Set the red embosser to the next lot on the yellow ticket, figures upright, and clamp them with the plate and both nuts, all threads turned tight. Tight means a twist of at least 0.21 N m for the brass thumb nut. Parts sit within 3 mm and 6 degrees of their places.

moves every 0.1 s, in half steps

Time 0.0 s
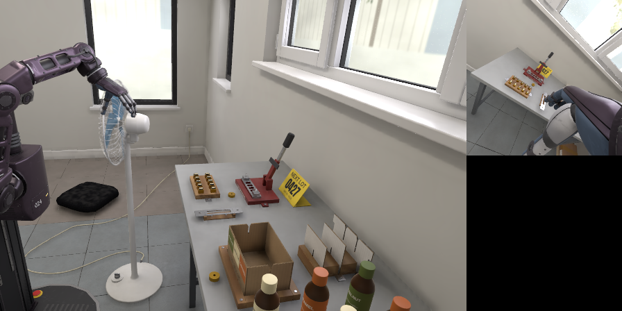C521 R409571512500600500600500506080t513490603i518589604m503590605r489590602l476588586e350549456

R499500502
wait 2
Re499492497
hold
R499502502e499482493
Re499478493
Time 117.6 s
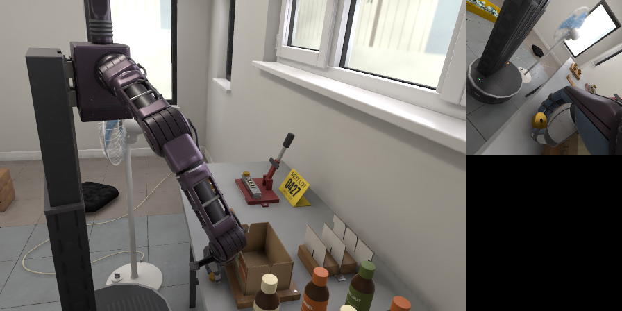C521 R496648415512599504464500593025t513519604i520558605m506556606r491534556l482533550e467553414

R499498502t500504500i500495500m500494499
Rt500499500i500495500m500499499
Ri500495500
Rt500505499i500499499m499497499r500500499
R497496501500498500500t501512498i499498499m499494499r500500498l501500499
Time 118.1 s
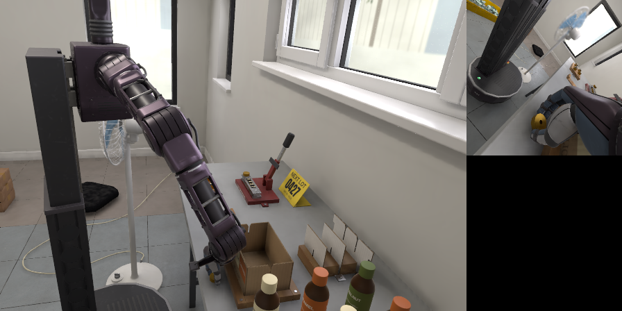C521 R496648415512599504464500593023t512518605i520554605m505554605r491534555l482533550e467552413

R497484501r500500497l501500498
R496468505500502500500i499497499m500495498
R491458516500508500500i500496499m500494498r500500498l501500498
R487460531500516500500m500494497r500500498l501500498
R477466560500530500500r500500498
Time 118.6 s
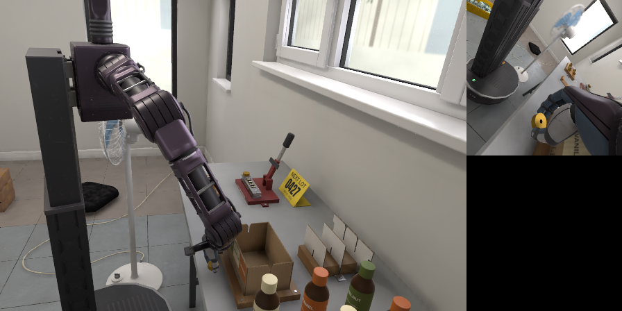C521 R494640419513599503471501596022t513520605i520555605m505554606r492534552l483533547e464543410

R469474585500544500500t500511498i499496499r500500498l500500498
R463476604500554500500t500512497i499495499m500493498r500500498l500500498e462450478
R463476610502556501500t500513497r500500498e462464482
R467476610502554501500r500501498l500501498
R470478602502548501500m500492497r500501498
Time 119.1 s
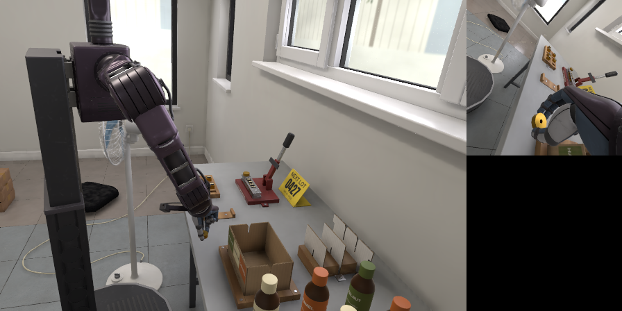C521 R486634445513599497517501598022t512520605i520554605m505554606r492534549l482534544e455532405

R481482603500542500500
R495484604500532500500
R515482608500524500500e522540509
R540482608e563530526
R558486605
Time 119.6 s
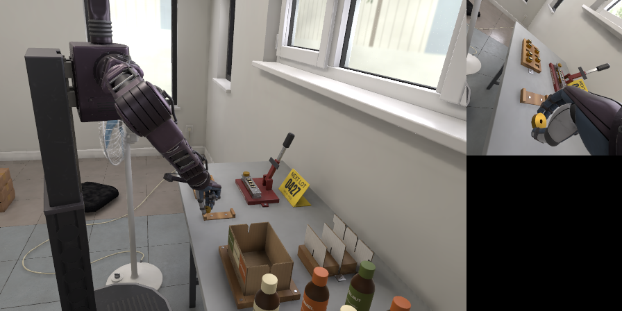C521 R488630471511599494538501592021t512520605i520554605m506554606r492534548l482534543e458539406

R571490601500492500500
R575490596500486500500
R576490593503484499500
R577488591501486498500
R576488593501486498500
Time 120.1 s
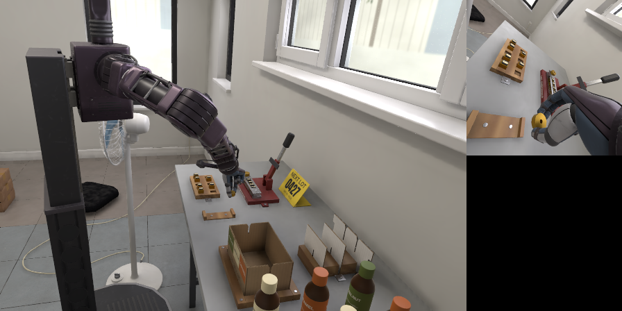C521 R508628495512599496528501596021t512520605i520554605m506554606r492534548l482534543e479544422

R576490593500484500500
R575492590500484500500e568486596
R573490585501486498500e557488593
R562492574501490498500e539506577
R549502559500492500500e524522558
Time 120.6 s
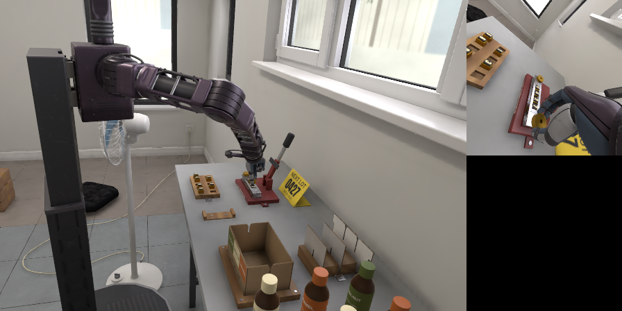C521 R526626517512599497516501599021t512520605i520554605m506554606r492534548l482534543e495542445

R531520541500494500500
R516530524501496498500
R504528510501498498500
R499520502
R497510501t502512497m499491496r500501499l500501500
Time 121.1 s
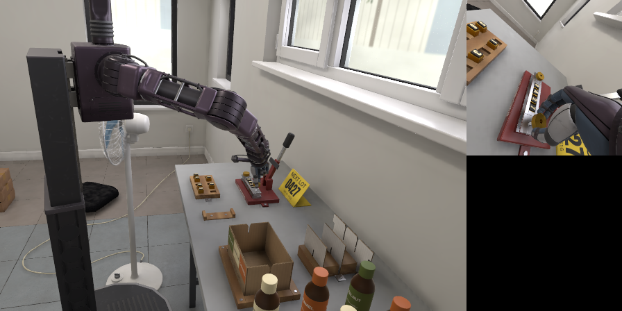C521 R530633521512599498513500599021t512520605i520554605m506554606r492535548l482534543e497549452

R497502501
R497500501
hold
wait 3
Rt499513497m500493497r500501499
R496498500
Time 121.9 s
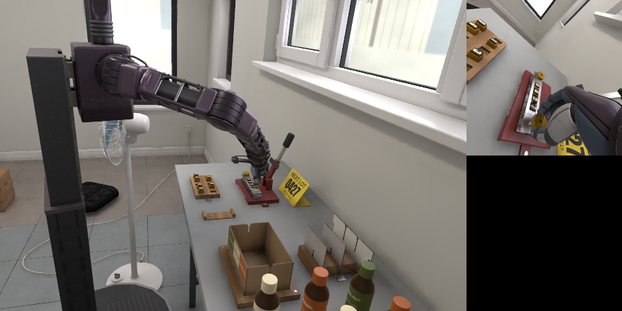C521 R530633521513599498513500599021t514520605i520554605m505554605r492536547l482535543e497550453

hold
R496498498
hold
hold
hold
R498502504
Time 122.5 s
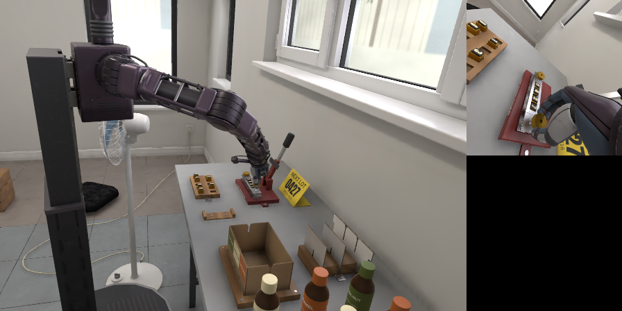C521 R530633521513599498513500599021t512520605i520554605m505554605r492536547l482535543e497549452

R498504506500498500500
R498506506
R497508503
R497508501
R497508501
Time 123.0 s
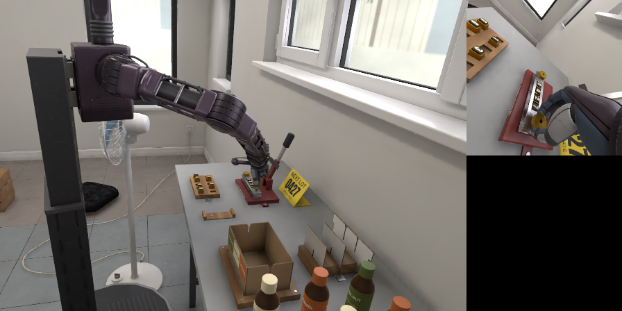C521 R530635521512599498512500599021t512520605i520554605m505554605r492536547l482535543e497551453

R497506501
R497506501500502500500
R497502501500514500500
R497500501500524500500
R497500503500530500500
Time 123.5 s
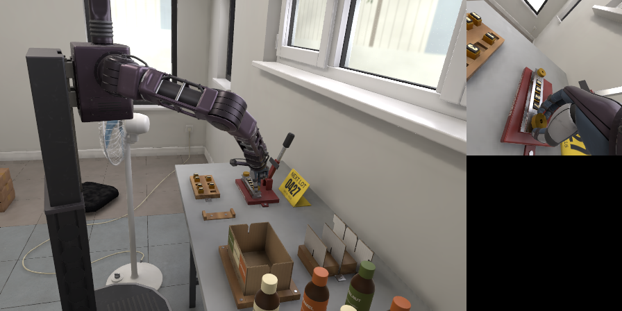C521 R530636521512599497521500598021t512520604i520554605m505554605r492536547l482535543e498550455

R497502503499534502500
R497502501500552500500
R500500500500572500500t504513497
R503500499501590498500
R502500501499600497500
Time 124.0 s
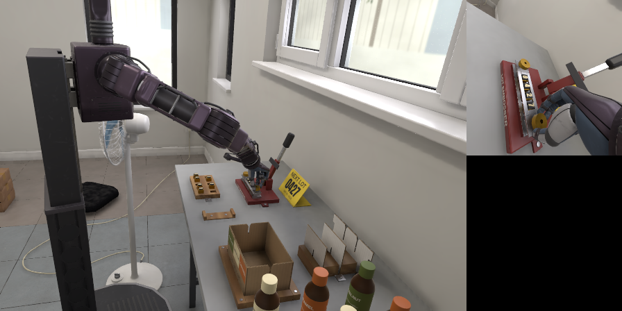C521 R530637521508599492566501575021t511520604i520554605m505554605r492536547l482535543e493562450

R502500501499596497500e494542534
R500500500500578500500
R500500500500554500500e504510532
R498500499500528500500
R498500499498510499500
